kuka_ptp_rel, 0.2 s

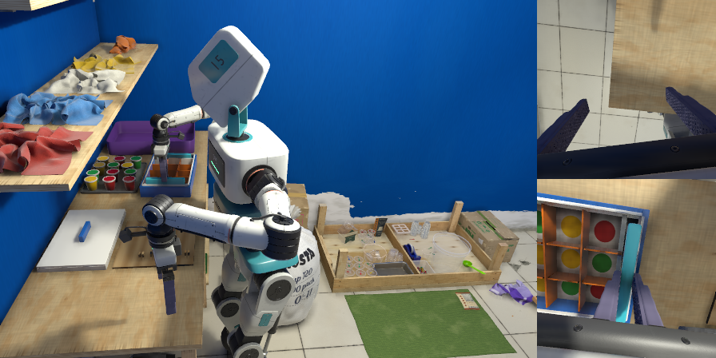R joints 89 105 -90 130 -90 90 -137, 265 -437 90, -1 0 -100, 31 95 0, 19. L joints 130 73 -122 117 -77 91 -139, 380 349 162, 0 0 -100, 0 -100 0, 128. Torso joints 386. Base. Camera 462 1201 956, -35 -81 -47, -93 37 5

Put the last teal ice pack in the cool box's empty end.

R: PTP_REL {A1 -1.27, A2 0.17, A3 -1.50, A4 -0.11, A5 -1.50, A6 -2.32, A7 -0.25}
R: GRIP(0.4)
